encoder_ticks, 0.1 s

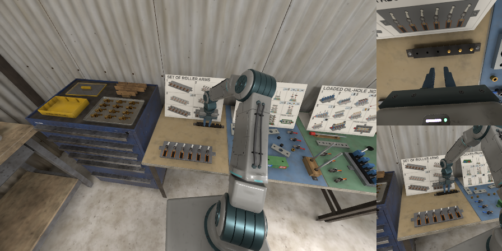R joints 19 52 24 89 -26 45 28, 631 -27 59, -1 0 -100, -21 -98 0, 22. Torso joints 550. Base. Head -4 48. Camera 2 144 757, 67 -5 -74, -7 -100 0
2260,2634,2318,3063,1752,2565,2363,22,550,0,0,2048,2001,2594

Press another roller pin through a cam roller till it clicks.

2273,2681,2315,2977,1752,2598,2321,22,550,0,0,2048,2001,2594
